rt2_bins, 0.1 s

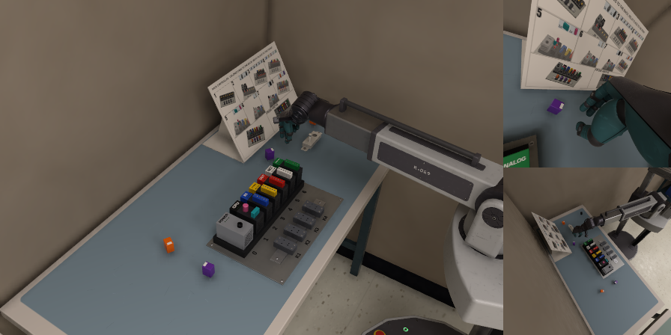R 653 -385 116, 1 0 -100, 47 -88 0, 18, tips 15 31 122, 23 64 123, 7 64 123, -9 31 78, -18 32 71. Base. Camera 448 968 1142, 18 -74 -65, -97 -24 1

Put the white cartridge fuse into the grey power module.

0 118 109 126 128 128 137 206 128 128 128 128 128 128 128 128 128 128 128 128 128 128 128 128 128 128
